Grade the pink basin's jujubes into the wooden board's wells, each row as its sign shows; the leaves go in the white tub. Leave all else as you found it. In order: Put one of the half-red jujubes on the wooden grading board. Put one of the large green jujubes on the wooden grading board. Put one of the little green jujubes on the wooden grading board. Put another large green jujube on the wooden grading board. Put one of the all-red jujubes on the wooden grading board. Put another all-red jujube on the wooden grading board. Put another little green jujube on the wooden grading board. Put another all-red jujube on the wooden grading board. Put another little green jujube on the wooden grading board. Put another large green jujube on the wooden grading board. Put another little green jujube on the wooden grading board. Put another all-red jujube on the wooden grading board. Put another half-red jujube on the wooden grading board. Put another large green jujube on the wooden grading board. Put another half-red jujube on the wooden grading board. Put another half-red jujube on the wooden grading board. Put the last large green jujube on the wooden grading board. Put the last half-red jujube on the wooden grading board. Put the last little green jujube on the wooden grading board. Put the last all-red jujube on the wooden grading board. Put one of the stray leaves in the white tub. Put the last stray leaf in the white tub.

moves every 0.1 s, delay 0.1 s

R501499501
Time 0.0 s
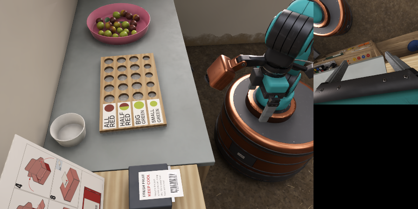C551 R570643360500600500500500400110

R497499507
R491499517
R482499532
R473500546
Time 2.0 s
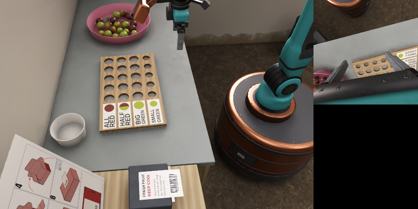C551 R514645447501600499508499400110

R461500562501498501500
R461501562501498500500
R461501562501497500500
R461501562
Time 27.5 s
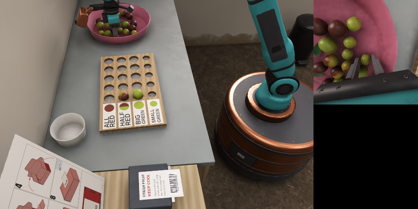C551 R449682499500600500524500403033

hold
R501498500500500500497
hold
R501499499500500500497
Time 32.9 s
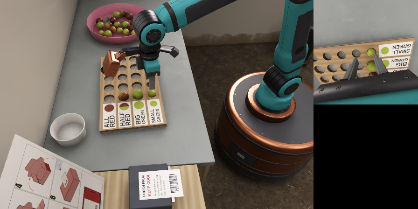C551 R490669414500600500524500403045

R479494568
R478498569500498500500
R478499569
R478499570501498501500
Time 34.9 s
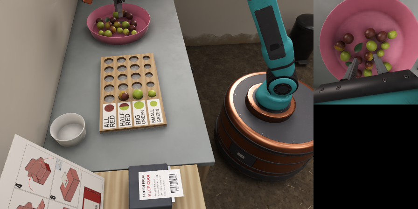C551 R451668531500600499537499407045

R485506546
R490507531
R496505515
hold
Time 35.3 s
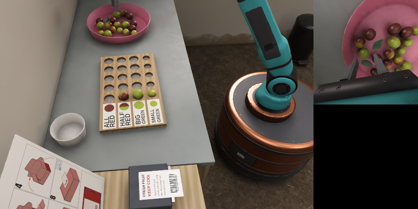C551 R446671544500600499538499407045

hold
hold
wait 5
R501498497
hold
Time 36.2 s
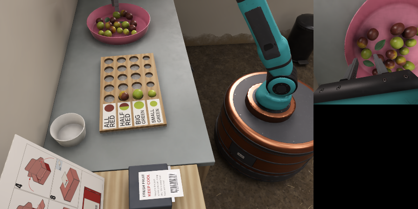C551 R446671545500600500538500407045

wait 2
R501499499
hold
R501500499
R501506499
R502514499
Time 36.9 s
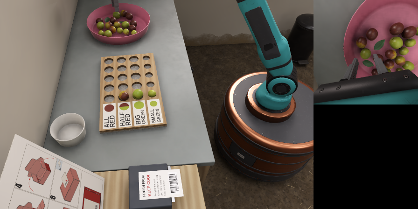C551 R446671544500600500538500407045

R502521499
R501524500
R501521499
R501515499
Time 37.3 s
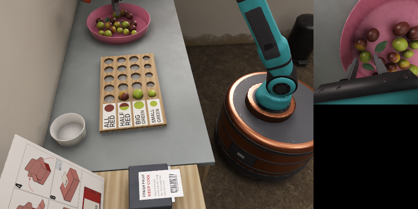C551 R446679544500600500538500407045

R501507499
hold
hold
hold
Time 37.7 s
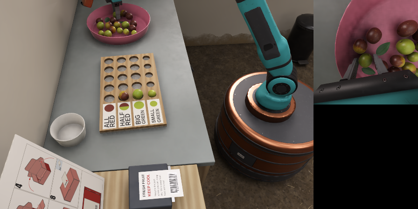C551 R446682544500600500538500407045

R501499499500500500497
hold
R501499499500500500497
hold
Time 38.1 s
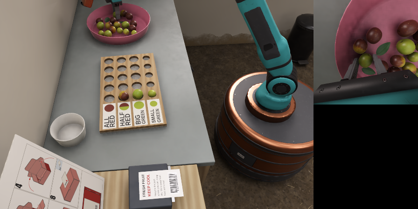C551 R446682544500600500538500407039

R501498499500500500497
hold
hold
R501498499500500500497
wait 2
R501488500500500501497
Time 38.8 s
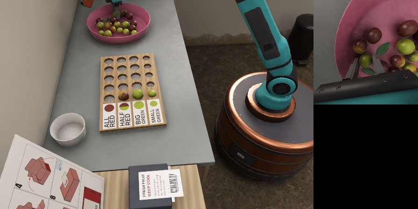C551 R446682544500600499538499407037

R501476498
R503461490
R506454478
R510460461501500500500
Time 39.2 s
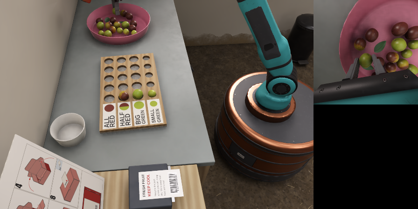C551 R447672542500600499538500407037

R514472447
R516486437
R516493434
R517497433
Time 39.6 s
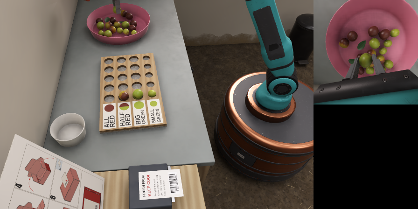C551 R452665523500600500538501407037

R517498433
R517498433
R517498433
R517499433
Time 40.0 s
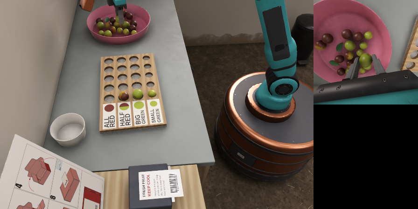C551 R457665500500600501537501407037

R517498433
R517498434
R517498434
R517499434
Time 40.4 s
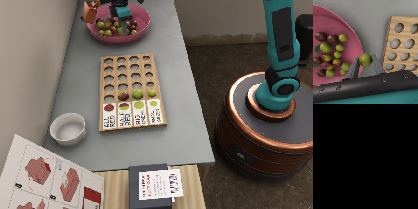C551 R463665477500600501538501407037

R517499434
R517498434
R517499434
R517498434
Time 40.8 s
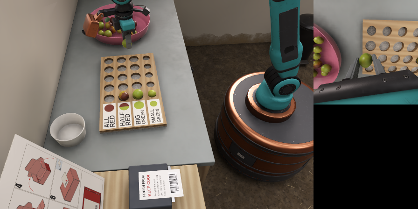C551 R469665455500600501538501407037

R517499434
R517500434
R516502435
R516510439
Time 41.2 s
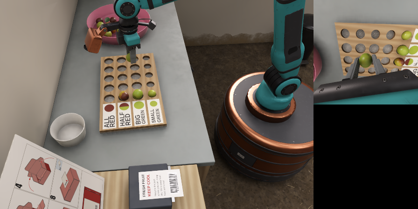C551 R475665432500600501538501407037

R514519445
R510530462
R506535479
R503530493
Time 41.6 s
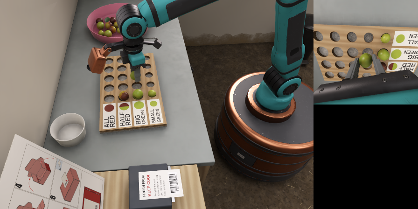C551 R478674417500600501538501407037

R502521499
R501510500
hold
R501500501
